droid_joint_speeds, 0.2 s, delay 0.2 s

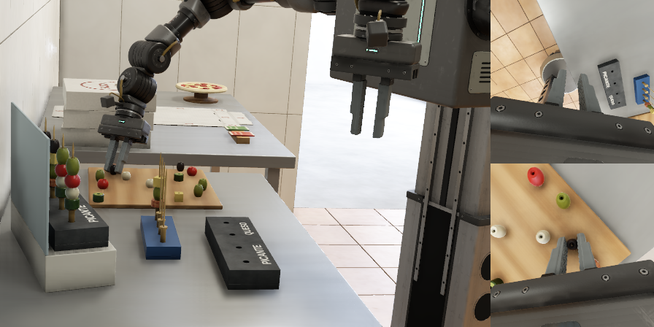R joints 78 78 -121 89 -21 12 -117, 453 -542 29, 38 32 -87, 64 -77 0, 17. L joints 131 43 -127 129 -66 19 -154, 421 300 299, 0 0 -100, 57 -82 0, 20. Torso joints 842. Camera 1108 1099 490, -51 -83 -24, -86 51 7

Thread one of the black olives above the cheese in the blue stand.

[0.29, 0.12, 0.21, 0.47, -0.47, -0.29, 0.18, 0.87, -0.01, 0.00, 0.00, -0.01, 0.00, 0.00, -0.01, 0.82, -0.001]
